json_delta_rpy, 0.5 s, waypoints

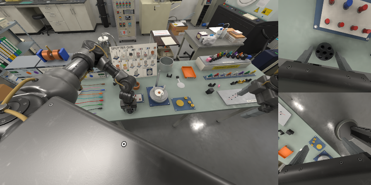R 480 -310 1181, 0 0 -100, -100 0 0, 110. L 360 221 871, 0 0 -100, 50 -87 0, 75. Base. Camera 115 29 1547, 51 23 -82, 41 -91 0

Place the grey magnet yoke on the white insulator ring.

{"left": {"position": {"x": 0.1, "y": 0.1, "z": -0.3}, "grip": 0.42}, "base": {"forward": 0.1, "left": 0.0, "turn_left": 0.0}}
